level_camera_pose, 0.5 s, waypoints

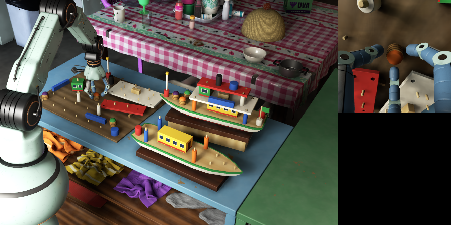R -303 1084 1688, 0 100 0, 55 0 84, 41, tips 0 -28 146, 25 14 147, -25 14 146. Base. Camera 1124, 1 57 82, 100 -3 0
R424771672500600500555500584041t500500500i500500500m500500500 B500500500

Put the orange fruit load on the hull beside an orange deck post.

R424773672500600500555500584041
